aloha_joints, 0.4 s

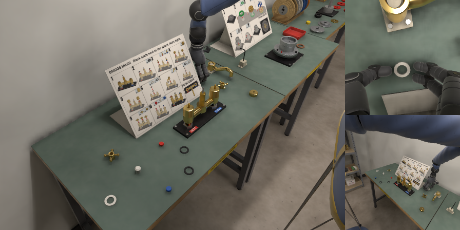R joints 85 54 -122 78 -54 4 -33, 765 -584 3, 0 0 -100, -85 52 0, 47, tips 0 -35 159, 15 34 160, -15 34 160. Torso joints 901. Camera 313 507 844, 34 -64 -69, -88 -47 0
[1.491, 0.950, -2.125, 1.360, -0.951, 0.070, -0.575, 0.31, 0.000, -0.035, 0.159, 0.015, 0.034, 0.160, -0.015, 0.034, 0.160, 0.901]

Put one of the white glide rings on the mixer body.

[1.490, 0.951, -2.125, 1.362, -0.948, 0.067, -0.574, 0.20, 0.000, -0.028, 0.159, 0.015, 0.025, 0.160, -0.015, 0.025, 0.160, 0.901]
